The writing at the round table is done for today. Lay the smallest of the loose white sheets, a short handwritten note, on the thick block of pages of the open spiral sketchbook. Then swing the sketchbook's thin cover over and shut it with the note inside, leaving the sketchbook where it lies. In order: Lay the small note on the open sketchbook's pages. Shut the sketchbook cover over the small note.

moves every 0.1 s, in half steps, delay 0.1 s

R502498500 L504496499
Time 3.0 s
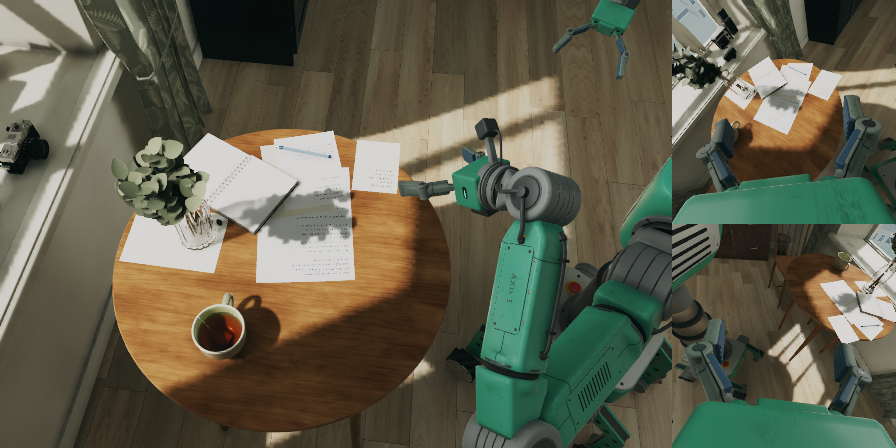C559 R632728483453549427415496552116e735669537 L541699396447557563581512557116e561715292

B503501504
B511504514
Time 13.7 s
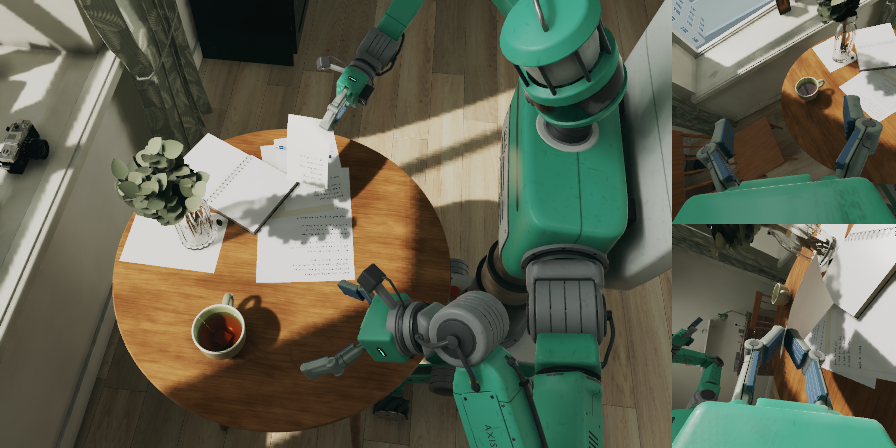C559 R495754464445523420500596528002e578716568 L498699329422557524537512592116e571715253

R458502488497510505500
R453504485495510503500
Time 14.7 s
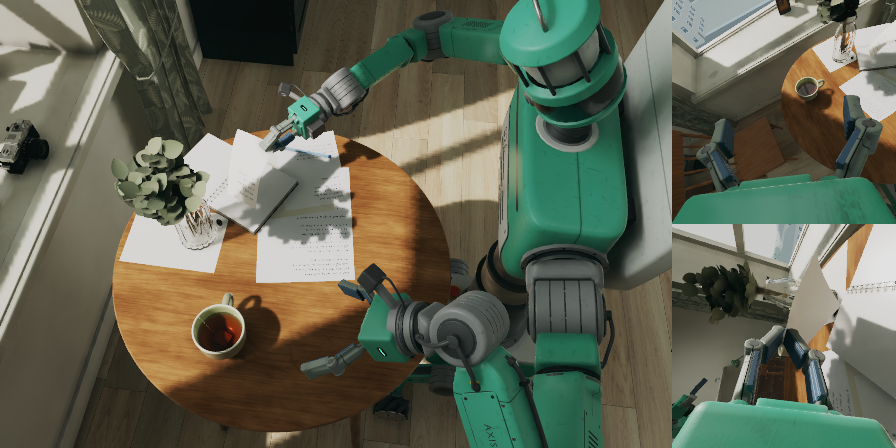C559 R463757452421510439507600507002e565771543 L498699329422557524537512592116e571715253

R492500500
hold
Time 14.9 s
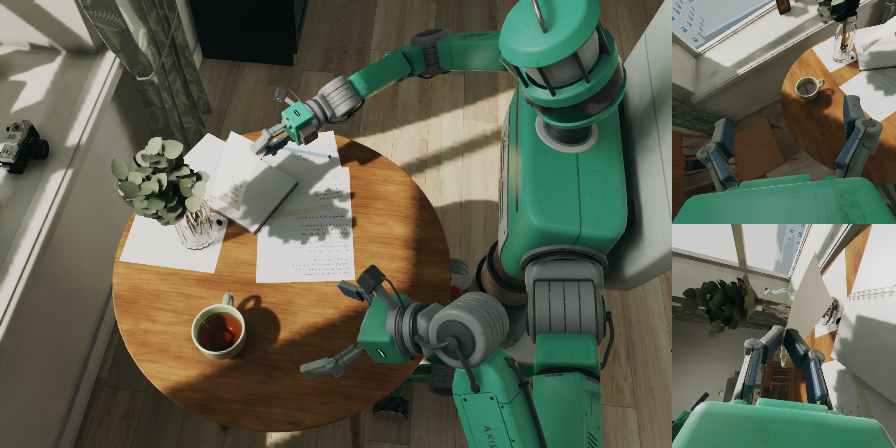C559 R462757452419509442507600505002e565774540 L498699329421557524537512592116e571715253

R502498501
hold
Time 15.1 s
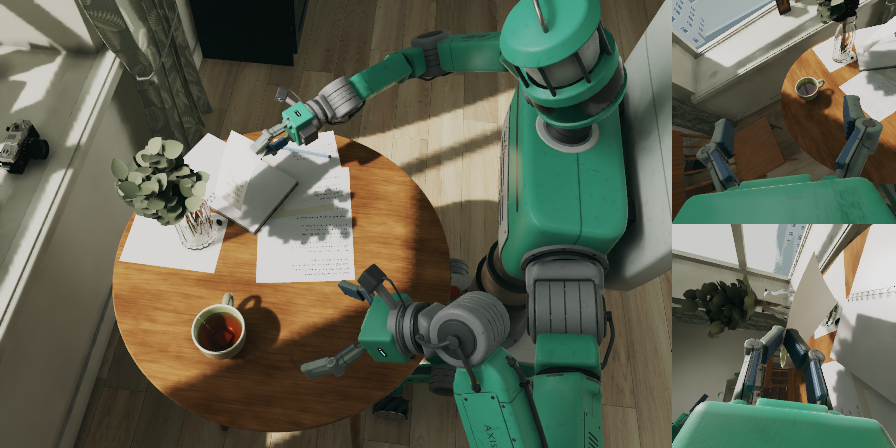C559 R462757452419509442507600505002e565774540 L498699330421557524537512592116e571715254

hold
hold
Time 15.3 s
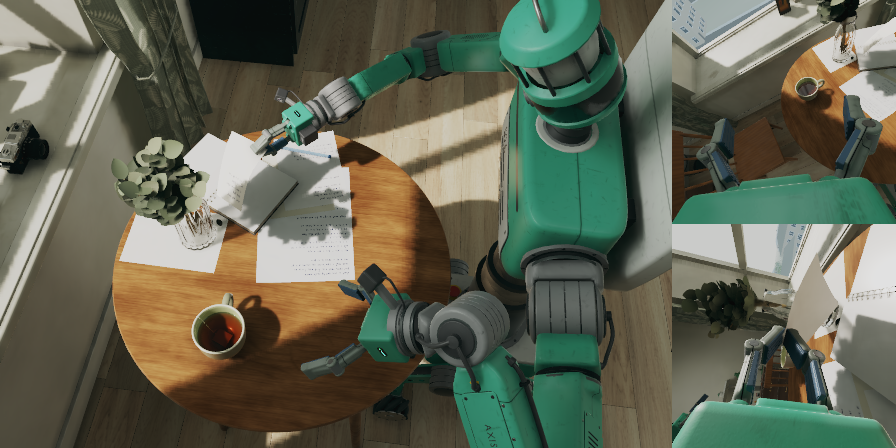C559 R462757452419509442507600505002e565774540 L498699330421557524537512592116e571715254

hold
hold
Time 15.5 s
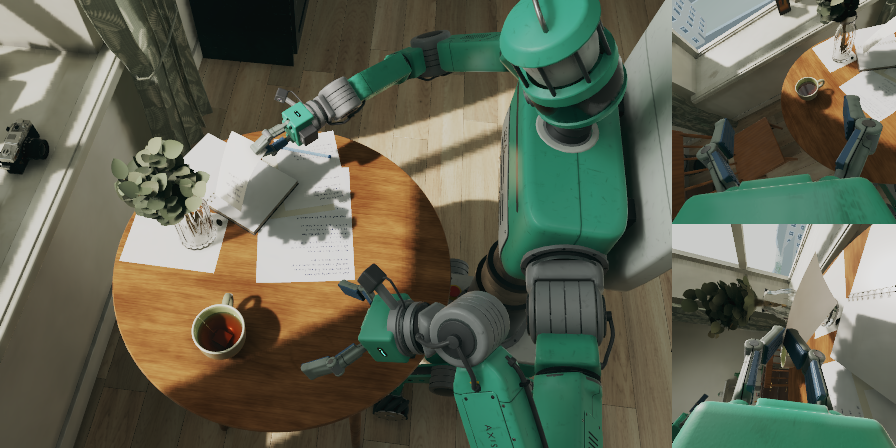C559 R462757452419509442507600505002e565774540 L498699330421557524537512592116e571715254

hold
hold
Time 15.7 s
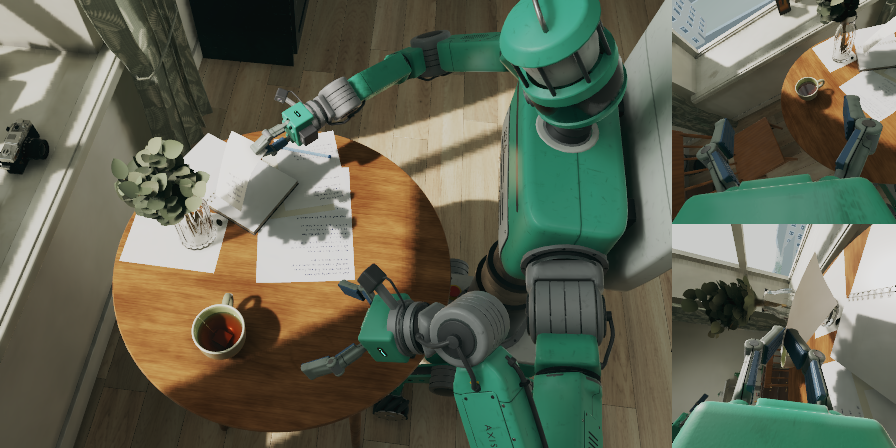C559 R462757452419509442507600505002e565774540 L498699330421557524537512592116e571715254

hold
hold
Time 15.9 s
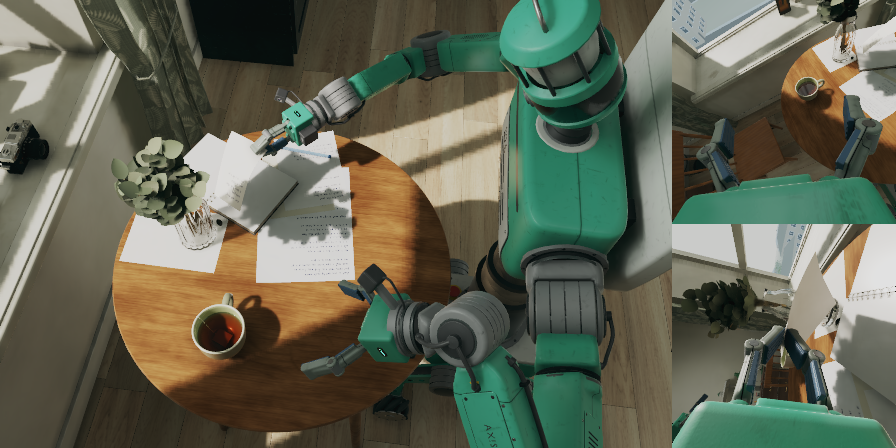C559 R462757452419509442507600505002e565774540 L498699330421557524537512592116e571715254

hold
hold
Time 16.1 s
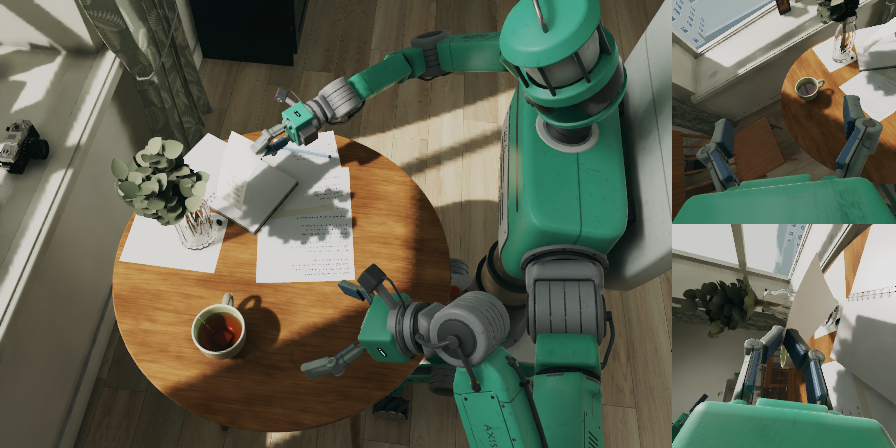C559 R462757452419509442507600505002e565774540 L498699329421557524537512592116e571715254

R507528502506500490500
R512556505514500480500
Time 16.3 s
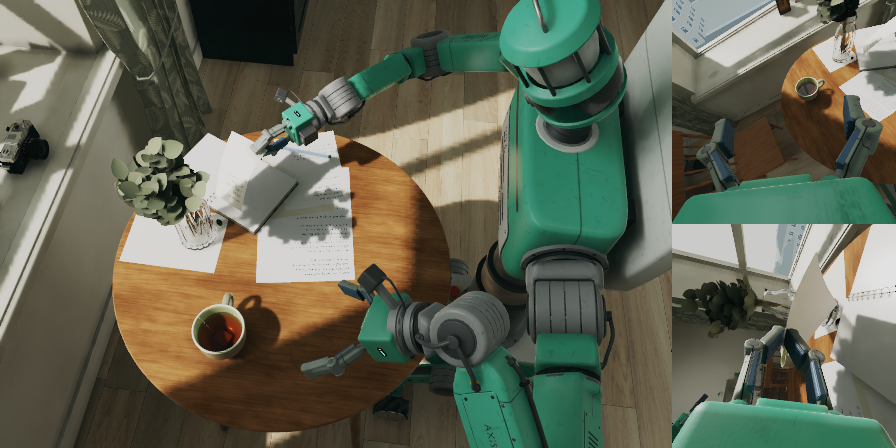C559 R462761452419514443511599508002e565773540 L498699329421557524537512592116e571715254

R517562508518500473500
R521550509521500470500
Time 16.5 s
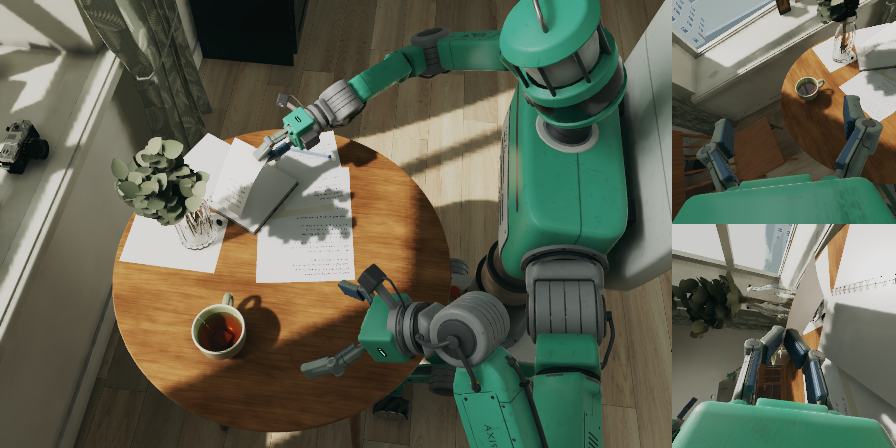C559 R464768452421525444520597514002e565771542 L498699330421557524537512592116e571715254

R523542511523500467500
R523538511524500465500
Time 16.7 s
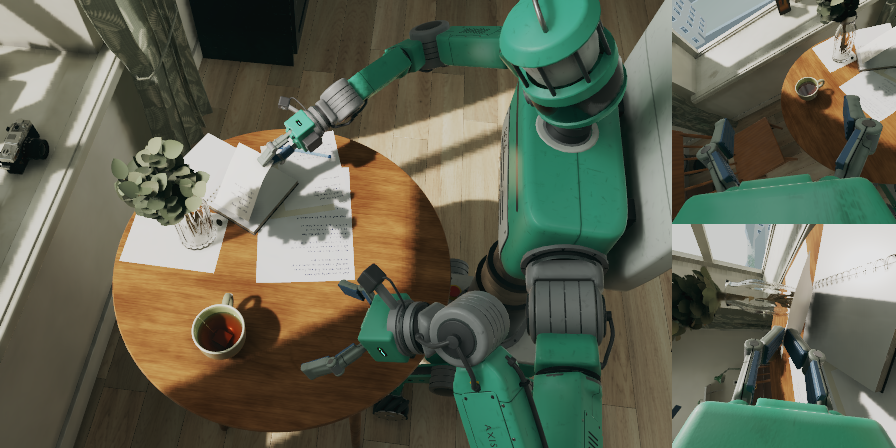C559 R465771453424535446528594520002e563767544 L498699330421557524537512592116e571715254

R521534509524500465500
R518530506525498467500
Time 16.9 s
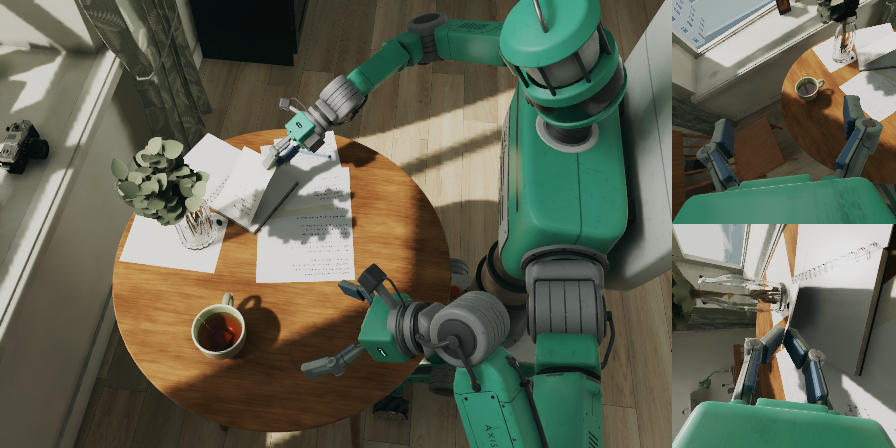C559 R467775454429548449540588528002e561763545 L498699330421557524537512592116e571715254

R516530506525498467500
R514528507524500465500
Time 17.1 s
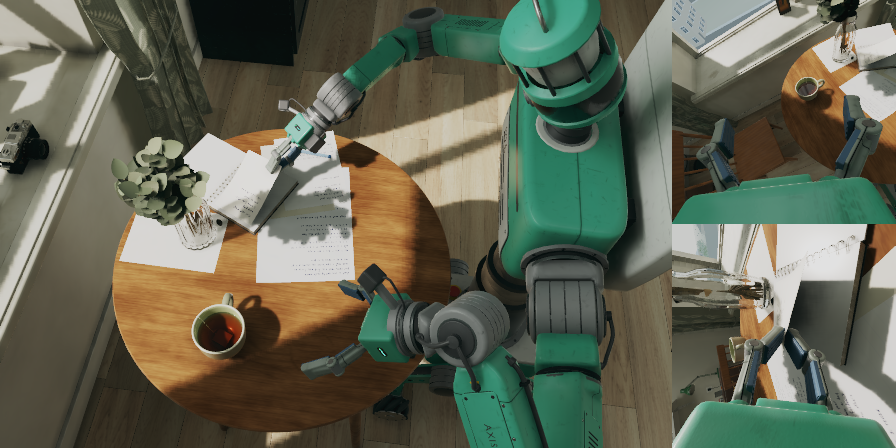C559 R469778454435560454549580535002e557759544 L498699329421557524537512592116e571715254

R514526505522500466500
R509524504523500467500
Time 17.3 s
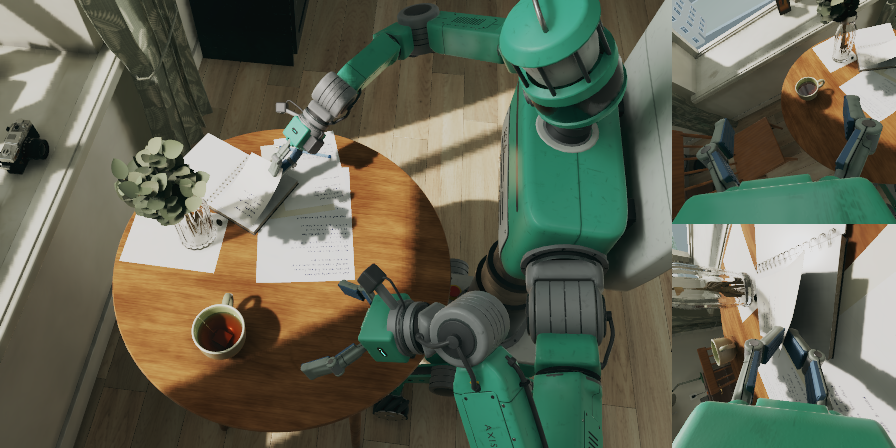C559 R470781455443571459558570541002e554756542 L498699329421557524537512592116e571715254

R507522502525500467500
R507518502523500469500
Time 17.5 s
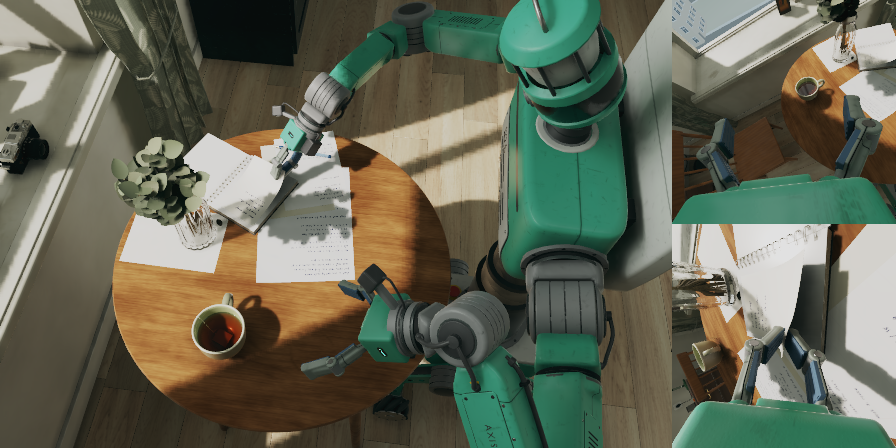C559 R470785455454583467567556548002e549753539 L498699330421557524537512592116e571715254

R504510501515500480500
hold
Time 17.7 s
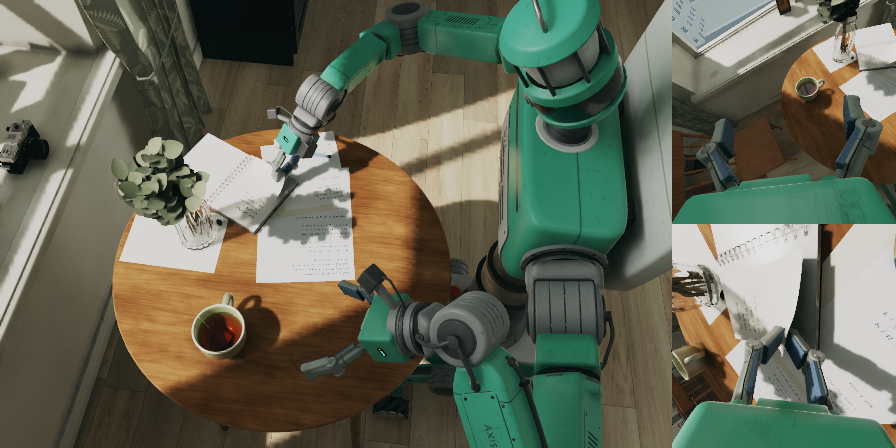C559 R471786455459587471571550550002e546751537 L498699329421557524537512592116e571715254

hold
hold
